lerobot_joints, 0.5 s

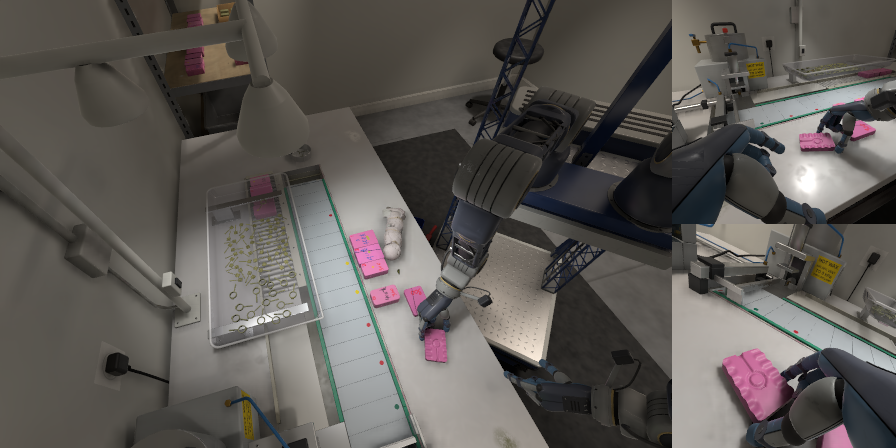R joints 13 71 3 129 2 -64 38, 622 -184 13, 31 33 -89, 73 -68 0, 37, tips 13 5 106, 13 73 106, 5 37 60, -9 34 54. L joints -3 65 -11 98 -98 -66 78, 647 5 111, -50 -50 -71, -71 71 0, 48, tips 12 2 105, 13 -81 105, 5 -36 62, -8 -34 55. Torso joints 623. Camera 966 -238 839, -51 -33 -79, -49 87 -5
{"right_j1.pos": 12.8, "right_j2.pos": 70.8, "right_j3.pos": 2.8, "right_j4.pos": 128.6, "right_j5.pos": 2.2, "right_j6.pos": -64.0, "right_j7.pos": 37.7, "right_grip.pos": 46, "right_thumb_x.pos": 12.7, "right_thumb_y.pos": 5.4, "right_thumb_z.pos": 105.5, "right_index_x.pos": 13.2, "right_index_y.pos": 73.4, "right_index_z.pos": 106.4, "right_middle_x.pos": 5.3, "right_middle_y.pos": 36.6, "right_middle_z.pos": 60.3, "right_ring_x.pos": -8.5, "right_ring_y.pos": 34.2, "right_ring_z.pos": 53.9, "left_j1.pos": -2.7, "left_j2.pos": 64.7, "left_j3.pos": -10.7, "left_j4.pos": 98.3, "left_j5.pos": -98.0, "left_j6.pos": -66.3, "left_j7.pos": 77.9, "left_grip.pos": 60, "left_thumb_x.pos": 12.3, "left_thumb_y.pos": 1.9, "left_thumb_z.pos": 104.6, "left_index_x.pos": 12.7, "left_index_y.pos": -81.0, "left_index_z.pos": 104.9, "left_middle_x.pos": 5.3, "left_middle_y.pos": -36.5, "left_middle_z.pos": 62.1, "left_ring_x.pos": -8.3, "left_ring_y.pos": -33.5, "left_ring_z.pos": 55.3, "t1.pos": 622.7}

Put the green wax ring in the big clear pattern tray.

{"right_j1.pos": 12.9, "right_j2.pos": 69.5, "right_j3.pos": 2.8, "right_j4.pos": 129.6, "right_j5.pos": 2.1, "right_j6.pos": -63.7, "right_j7.pos": 37.7, "right_grip.pos": 61, "right_thumb_x.pos": 12.5, "right_thumb_y.pos": -3.1, "right_thumb_z.pos": 104.6, "right_index_x.pos": 12.4, "right_index_y.pos": 82.0, "right_index_z.pos": 105.4, "right_middle_x.pos": 5.3, "right_middle_y.pos": 36.4, "right_middle_z.pos": 62.4, "right_ring_x.pos": -8.5, "right_ring_y.pos": 33.7, "right_ring_z.pos": 55.6, "left_j1.pos": -2.7, "left_j2.pos": 64.7, "left_j3.pos": -10.7, "left_j4.pos": 98.3, "left_j5.pos": -98.0, "left_j6.pos": -66.3, "left_j7.pos": 77.9, "left_grip.pos": 60, "left_thumb_x.pos": 12.2, "left_thumb_y.pos": 1.8, "left_thumb_z.pos": 104.6, "left_index_x.pos": 12.6, "left_index_y.pos": -81.1, "left_index_z.pos": 104.8, "left_middle_x.pos": 5.3, "left_middle_y.pos": -36.3, "left_middle_z.pos": 61.8, "left_ring_x.pos": -8.2, "left_ring_y.pos": -33.6, "left_ring_z.pos": 54.9, "t1.pos": 623.0}
